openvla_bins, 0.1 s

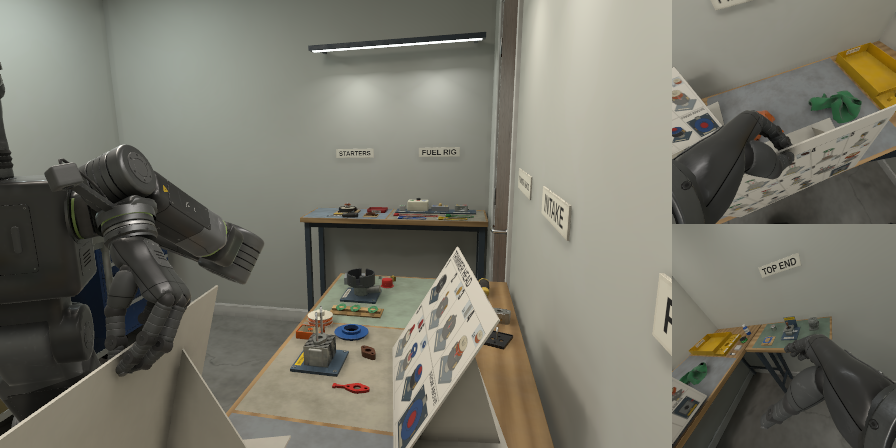R -869 176 460, 81 58 -10, -27 21 -94, 96, tips 15 -12 123, 21 106 124, 4 106 125, -13 107 122, -28 104 102. L -233 151 509, -28 94 -17, -95 -25 21, 0, tips 17 -41 123, 23 -52 125, 9 -52 124, -10 -43 56, -22 -42 51. Base. Camera 1420, -3 -98 -20

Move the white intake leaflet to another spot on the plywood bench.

128 128 128 128 128 128 255 128 128 128 128 128 128 128 128 128 128 128 128 128 128 128 128 128 128 128 128 128 0 128 128 128 128 128 128 128 128 128 128 128 128 128 128 128 128 128 128
